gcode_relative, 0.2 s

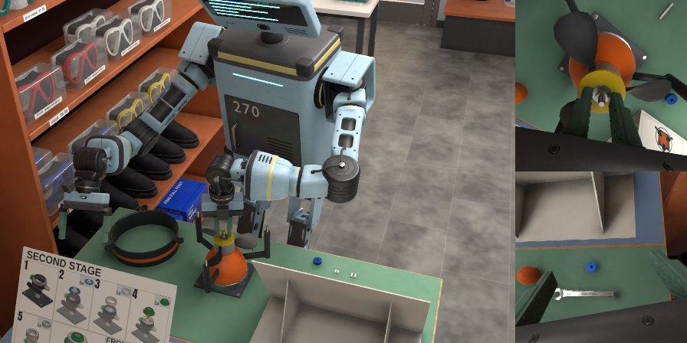R 671 -217 197, 55 22 -81, 38 -93 0, 110. L 438 81 168, 1 -1 -100, -57 82 -1, 21. Base. Camera 1529 845 1259, -71 -43 -56, -51 86 -1

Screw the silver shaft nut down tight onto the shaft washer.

T2 G91 G1 X0.6 Y0.0 Z-0.3 A0.1 B0.3 C23.0 S0.0
